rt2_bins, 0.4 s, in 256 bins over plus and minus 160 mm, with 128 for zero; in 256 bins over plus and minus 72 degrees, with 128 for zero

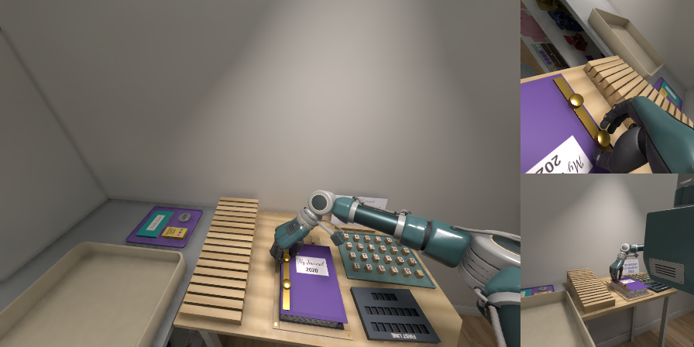R 471 -90 73, 0 -1 -100, -28 96 -1, 31, tips 15 24 124, 24 70 126, 6 70 125, -10 40 66, -21 39 60. Base. Camera 142 -4 613, 84 0 -55, 0 -100 0

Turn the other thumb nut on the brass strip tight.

0 128 129 128 128 128 219 183 128 129 128 128 125 128 128 126 128 128 128 128 128 128 128 128 128 128
